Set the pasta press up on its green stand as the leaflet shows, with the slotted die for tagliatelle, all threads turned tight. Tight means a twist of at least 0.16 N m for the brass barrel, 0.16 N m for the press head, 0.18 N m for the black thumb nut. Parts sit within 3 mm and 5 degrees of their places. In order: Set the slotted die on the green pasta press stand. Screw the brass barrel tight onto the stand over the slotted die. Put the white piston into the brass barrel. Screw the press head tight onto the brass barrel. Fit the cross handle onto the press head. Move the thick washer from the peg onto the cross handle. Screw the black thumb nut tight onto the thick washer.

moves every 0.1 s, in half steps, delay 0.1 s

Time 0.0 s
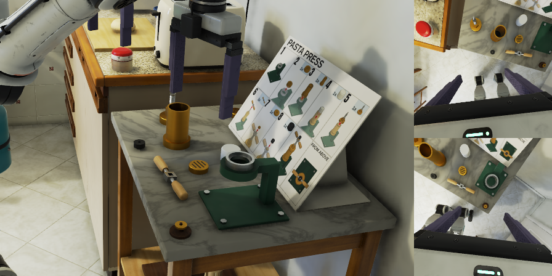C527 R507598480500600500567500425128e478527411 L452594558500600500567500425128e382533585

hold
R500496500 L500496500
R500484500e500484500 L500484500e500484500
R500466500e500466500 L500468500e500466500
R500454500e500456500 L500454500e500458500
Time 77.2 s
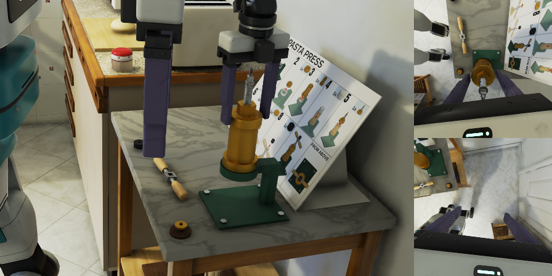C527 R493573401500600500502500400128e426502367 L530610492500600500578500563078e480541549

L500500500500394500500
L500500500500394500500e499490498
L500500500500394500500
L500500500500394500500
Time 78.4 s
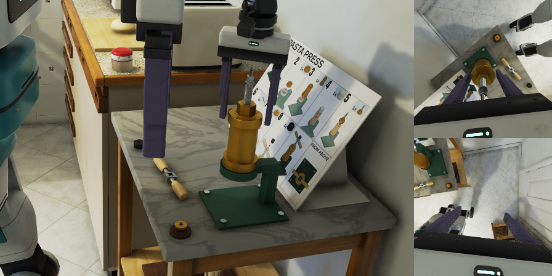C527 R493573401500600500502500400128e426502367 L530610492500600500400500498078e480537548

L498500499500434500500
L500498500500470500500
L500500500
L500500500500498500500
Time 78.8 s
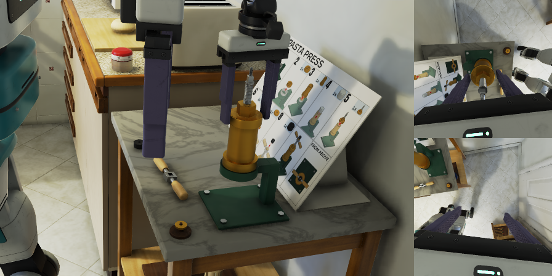C527 R493573401500600500502500400128e426502367 L530610492500600500410500457070e479535547

L500500500500500500492
hold
L500500500
hold
L500500500500500500492
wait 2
L500500500500546500500
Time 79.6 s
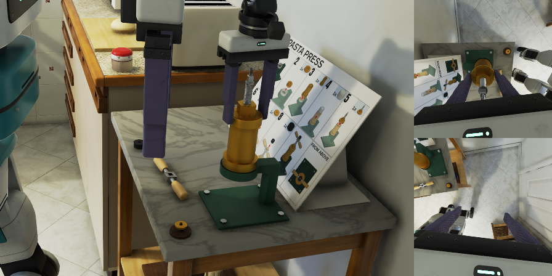C527 R493573401500600500502500400128e426502367 L530610492500600500410500457067e479535547

L500500500500592500500
L500500500500606500500
L500500500500606500500
L500500500500606500500
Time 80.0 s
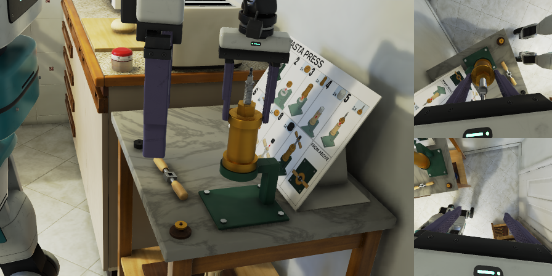C527 R493573401500600500502500400128e426502367 L530610492500600500402500521067e480537548

L500500500500606500500
L500500500500606500500
L500500500500606500500
L500500500500606500500
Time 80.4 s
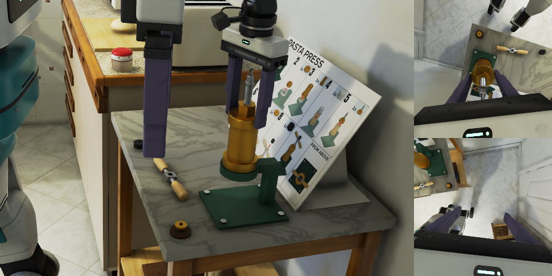C527 R493573401500600500502500400128e426502367 L530610492500600500458500591067e480539548

L500500500500606500500
L500500500500606500500
L500500500500608500500
L500500500500608500500
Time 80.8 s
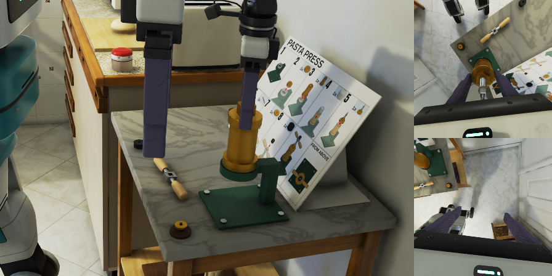C527 R493573401500600500502500400128e426502367 L530611492500600500529500596067e480540549

L500500500500606500500
L500500500500606500500
L500500500500606500500
L500500500500606500500
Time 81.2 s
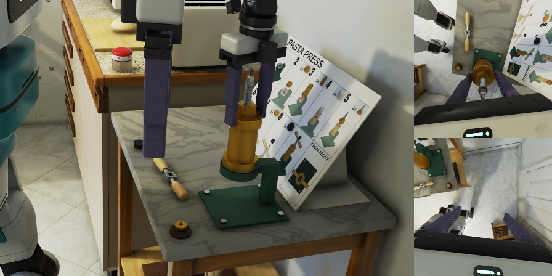C527 R493573401500600500502500400128e426502367 L530611492500600500590500543067e480542549

L500500500500606500500
L500500500500606500500
L500500500500606500500
L500500500500606500500
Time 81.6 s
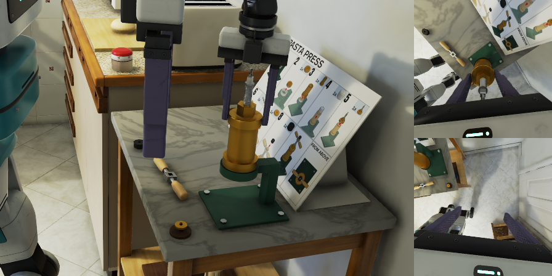C527 R493573401500600500502500400128e426502367 L530611492500600500593500464067e481543549

L500500500500608500500
L500500500500608500500
L500500500500606500500
L500500500500606500500
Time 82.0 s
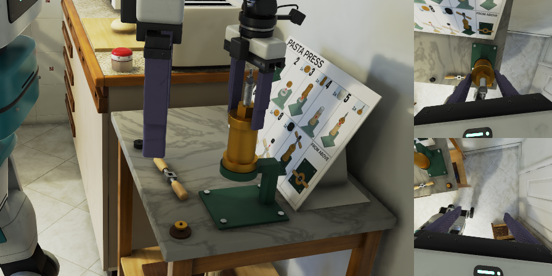C527 R493573401500600500502500400128e426502367 L530611492500600500536500407067e481544549

L500500500500606500500
L500500500500606500500
L500500500500600500511
L500500500500568500500
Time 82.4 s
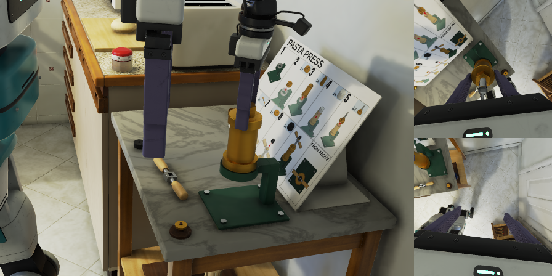C527 R493573401500600500502500400128e426502367 L530611492500600500457500410067e481545549

L500500500500530500500
L500502500500510500500
hold
L500500500
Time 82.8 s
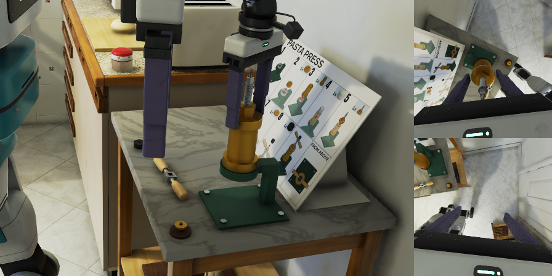C527 R493573401500600500502500400128e426502367 L530611492500600500437500423078e481545549

hold
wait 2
L500500500500458500500
L500500500500416500500
L500500500500404500500
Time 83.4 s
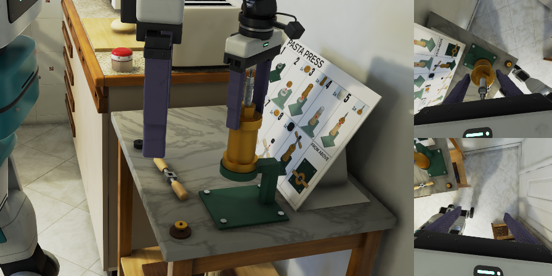C527 R493573401500600500502500400128e426502367 L530611492500600500456500410078e481545549

L500500500500404500500e498490501
L500500500500404500500
L500498500500404500500
L500500500498404499500
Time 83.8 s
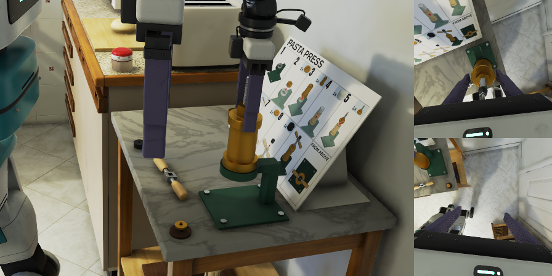C527 R493573401500600500502500400128e426502368 L530611492500600500529500404078e481543549

L500500500498404499500
L500500500500404500500
L500500500500404500500
L500500500500404500500
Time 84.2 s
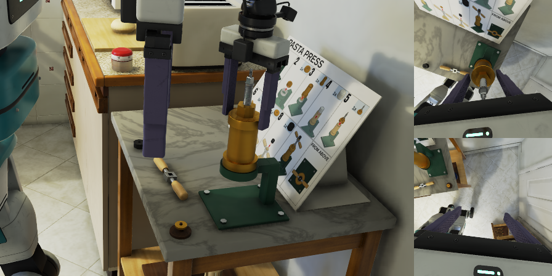C527 R493573401500600500502500400128e426502368 L530611492500600500586500449078e481543549

L500500500500404500500
L500500500500404500500
L500500500498408499492
L500500500498438499500
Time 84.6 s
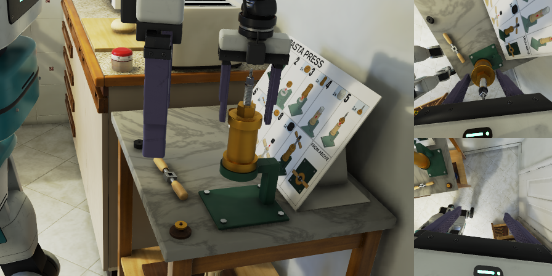C527 R493573401500600500502500400128e426502368 L530611492500600500596500529078e480542549

L500500500500472500500
hold
L500500500500498500492
L500500500500500500500
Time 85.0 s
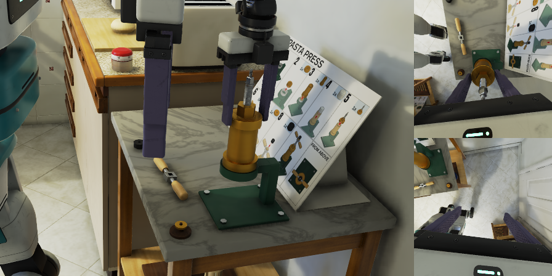C527 R493573401500600500502500400128e426502368 L530611492500600500591500541068e480542549

L500500500500500500492
hold
hold
L500500500500538500500
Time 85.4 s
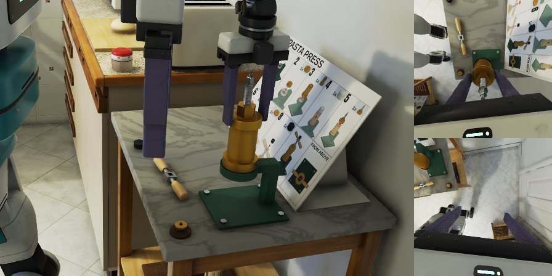C527 R493573401500600500502500400128e426502368 L530611492500600500591500541068e480542549

L500500500500576500500
L500500500500588500500
L500500500500588500500
L500500500500588500500
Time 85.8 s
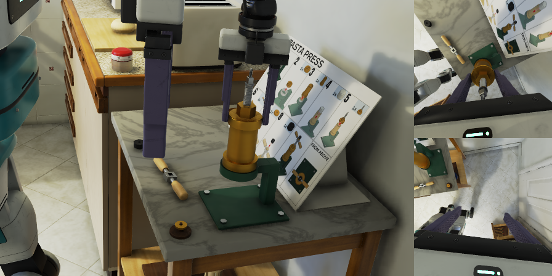C527 R493573401500600500502500400128e426502368 L530611492500600500598500479068e481543549

L500500500500588500500
L500500500500588500500
L500500500500588500500
L500500500500588500500
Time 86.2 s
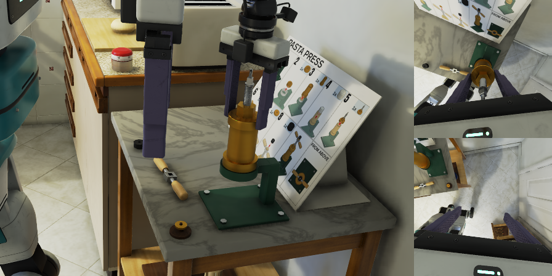C527 R493573401500600500502500400128e426502368 L530611492500600500563500422068e481544549

L500500500500586500500
L500500500500578500500
L500500500500566500500
L500500500500550500500
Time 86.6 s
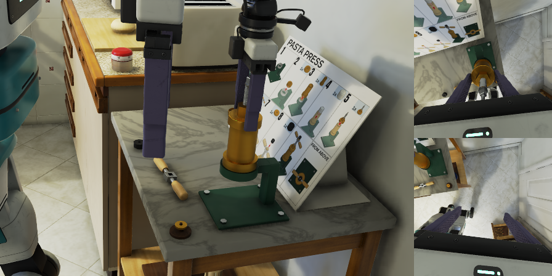C527 R493573401500600500502500400128e426502368 L530611492500600500509500400068e481545549

L500500500500536500500
L500500500500520500500
L500500500500508500500
hold
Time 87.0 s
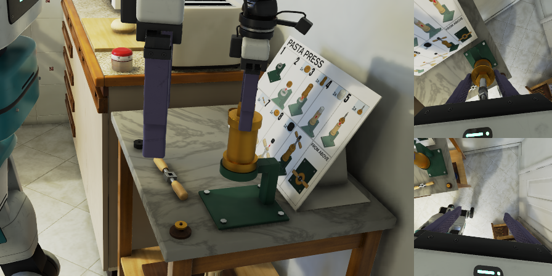C527 R493573401500600500502500400128e426502368 L530611492499600500492500400068e481545549

hold
L500500500500532500500
L500500500500558500500
L498500501500544500500
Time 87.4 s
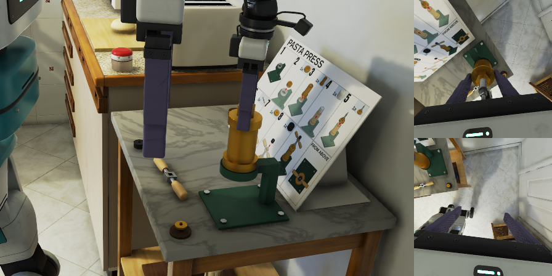C527 R493573401500600500502500400128e426502368 L530611492499600500473500404067e481545548

hold
L500500500
hold
L500500500500502500518
hold
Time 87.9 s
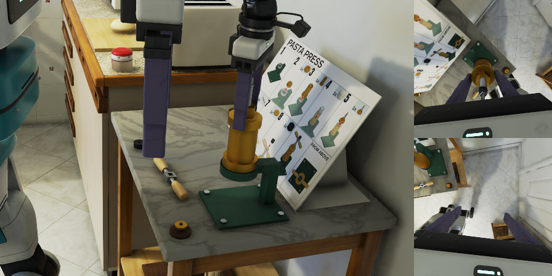C527 R493573401500600500502500400128e426502368 L530611492499600500466500406068e481545549

hold
hold
hold
hold
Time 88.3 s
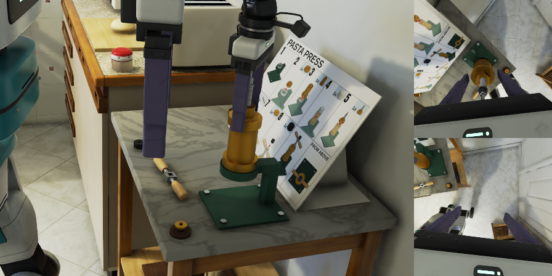C527 R493573401500600500502500400128e426502368 L530611492499600500465500406086e481545549

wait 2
L500486500
L500468500
L500442500
L500422500
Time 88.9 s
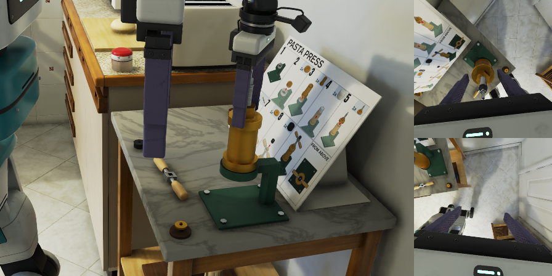C527 R493573401500600500502500400128e426502368 L530606492500600500465500406086e480542549

L500408500
L498406499
L494418500500494500500
L488438505500484500492
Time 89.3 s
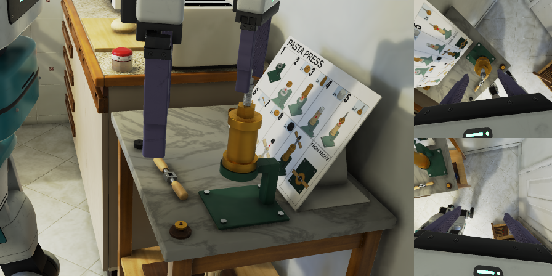C527 R493573401500600500502500400128e426502368 L530586492500600500465500406086e479532546

L472468511500476500500e493474527
L454498517500466500500
L442538524500446500500
L438572532499428502492
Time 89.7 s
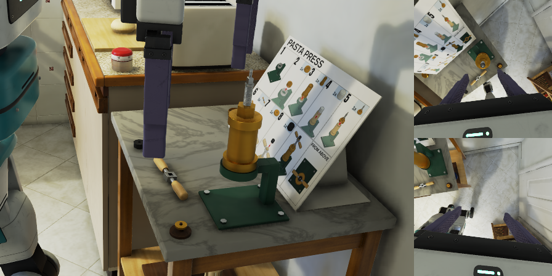C527 R493573401500600500503500400128e426502367 L522581495501600500488500401078e477529557

L440594532499414502500
L446604532499402502492
L453606529499396502500
L458606528499396502492
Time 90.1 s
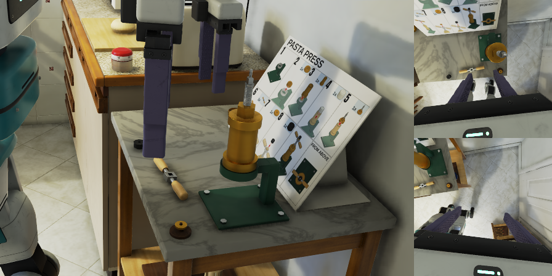C527 R493573401500600500502500400128e426502367 L510603502501600500554500416062e476538571

L461610529499396502500e493540535
L464610528498396501494e492540531
L465608530498402499500
L467606531500410500500
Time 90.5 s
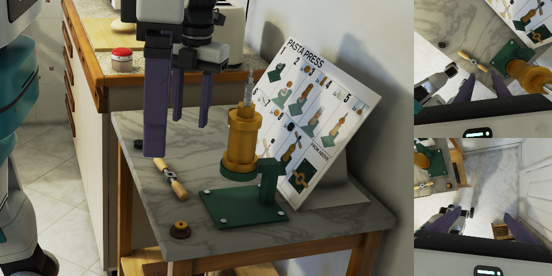C527 R493573401500600500503500400128e426502367 L501627509500600500598500480048e474547578

L470594529500426500500
L474578528500442500500
L482562520498458499500
L489550510498472499500
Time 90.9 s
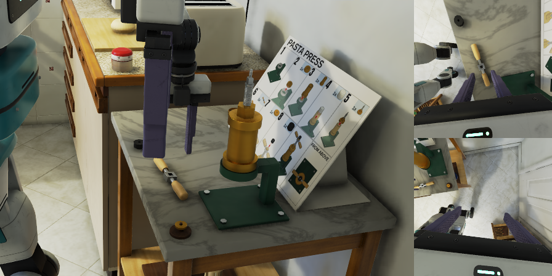C527 R493573401500600500502500400128e426502367 L495647515500600501595500533048e471557583

L495536505500486500500
L499522502
L502510501
L502502499500500500500
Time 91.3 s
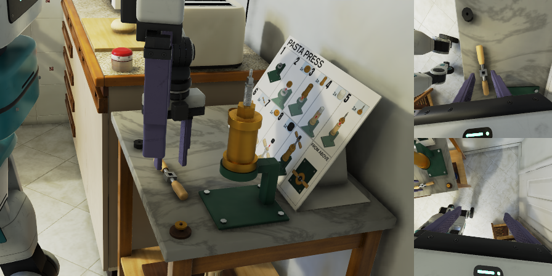C527 R493573401500600500502500400128e426502367 L494654516500600500591500541048e471560582

hold
hold
hold
L500508500
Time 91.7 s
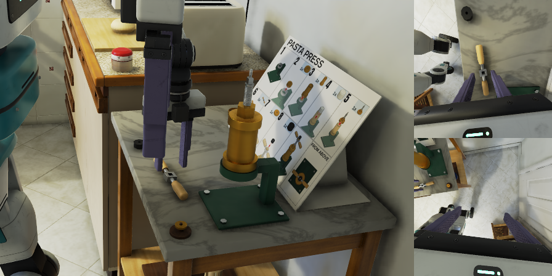C527 R493573401500600500502500400128e426502367 L494654516500600500591500541048e471560582

L500520500
L500530500
L500532500
L500526500
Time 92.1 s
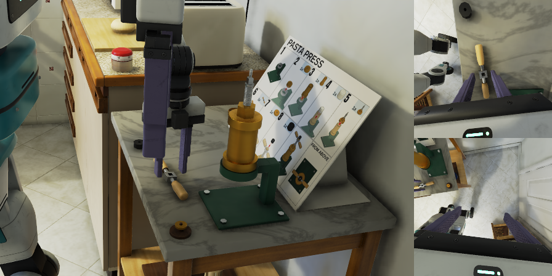C527 R493573401500600500502500400128e426502367 L494660516500600500591500541048e471563581

L500516500500500500492
L500508500
hold
L500502500500500500492
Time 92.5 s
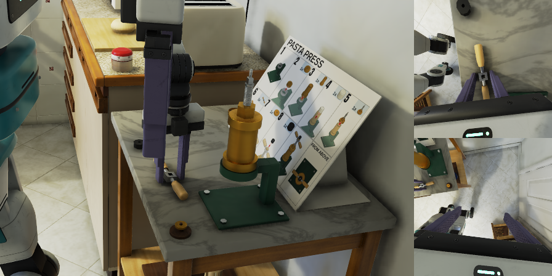C527 R493573401500600500502500400128e426502367 L494662516500600500591500541040e471564581

hold
L500500500500500500492
hold
L500500500500500500492
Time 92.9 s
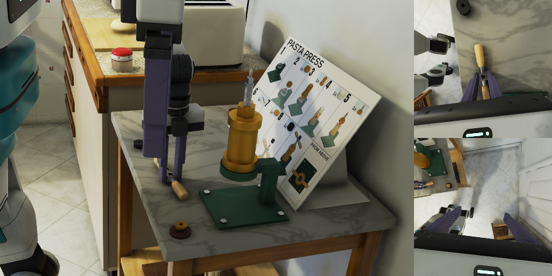C527 R493573401500600500502500400128e426502367 L494662516500600500591500541025e471564580

hold
hold
L500488500e501486502
L501472498
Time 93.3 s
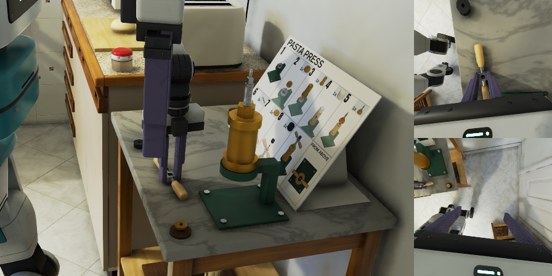C527 R493573401500600500502500400128e426502367 L494661516500600500591500541024e471563581

L504448493
L505426487500502500492
L511404482
L516392477500502500500
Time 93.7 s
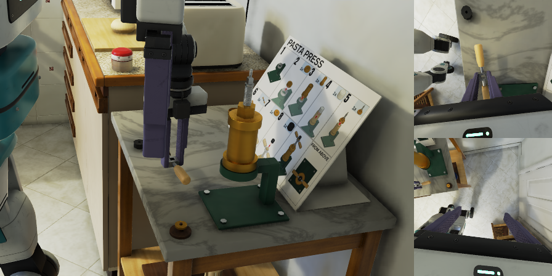C527 R493573401500600500502500400128e426502367 L496646513500600500591500541024e472555581

L521388476500504500500
L522388479
L525388482502504501500e505442483
L529390483502504501500e504442478
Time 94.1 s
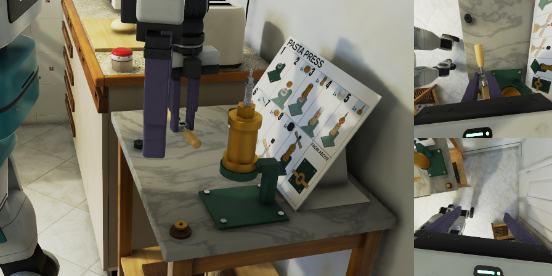C527 R493573401500600500502500400128e426502367 L501620509500600500592500538023e473543578

L534390482500504500500e502446476
L538392481500504500500
L543396478500504500500
L550400474500504500500
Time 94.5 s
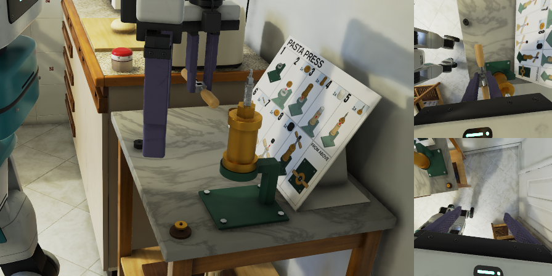C527 R493573401500600500502500400128e426502368 L509596504500600500594500535023e474532571

L557408469500504500500
L562422467
L565448465501502498500
L561472464
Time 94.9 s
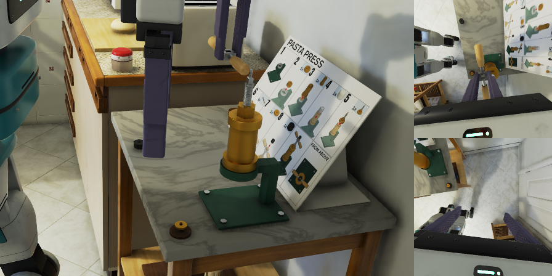C527 R493573401500600500502500400128e426502368 L522579497499600500594501533023e476526554

L549502471
L534522482
L518524492501502498500
L506518500
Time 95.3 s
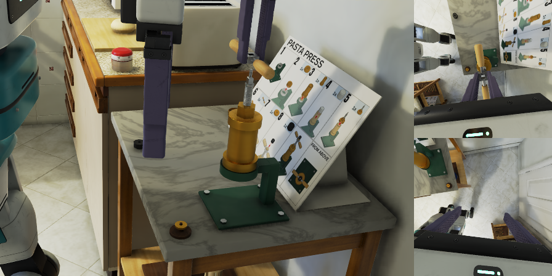C527 R493573401500600500503500400128e426502368 L530581492499600500595501532023e478528544

L502510501
hold
hold
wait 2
L500506500
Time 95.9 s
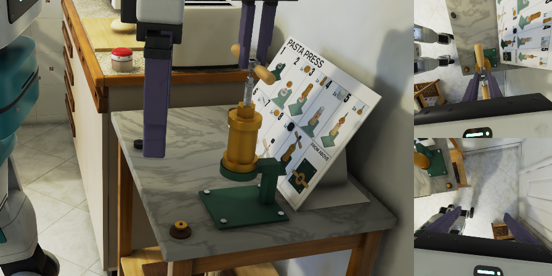C527 R493573401500600500502500400128e426502368 L530583492500600500595500532023e478528544

L500514500
L500516500
L500514500
L500512500
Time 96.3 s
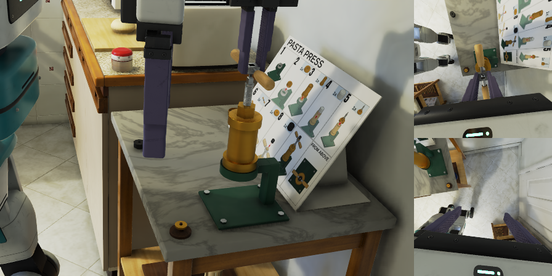C527 R493573401500600500502500400128e426502367 L530586492499600500595500532023e478530545

L500512500
L500510500
L500508500
L500506500
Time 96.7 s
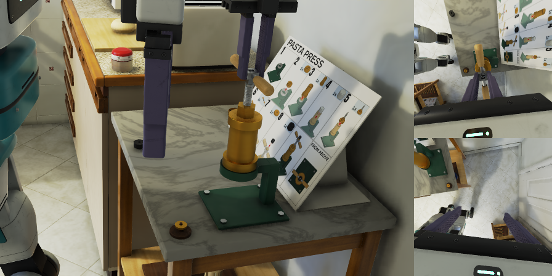C527 R493573401500600500502500400128e426502367 L530588492500600500595500532023e479531546

L500504500
hold
hold
L500500500
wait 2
L500506500
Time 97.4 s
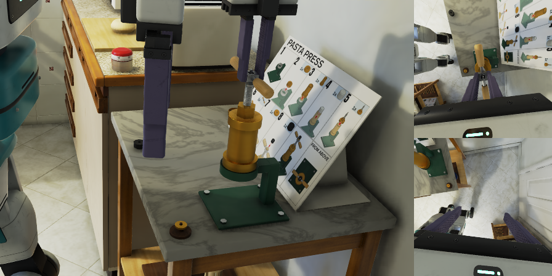C527 R493573401500600500502500400128e426502368 L530589492500600500595500532023e479531546

L500512500500500500519
L500510500
hold
hold
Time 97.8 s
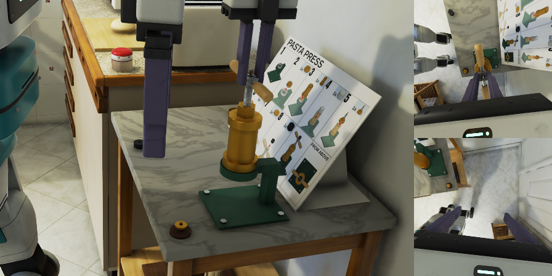C527 R493573401500600500502500400128e426502368 L530591492500600500595500532034e479532546

hold
hold
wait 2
L500486500
L500470500500498500500
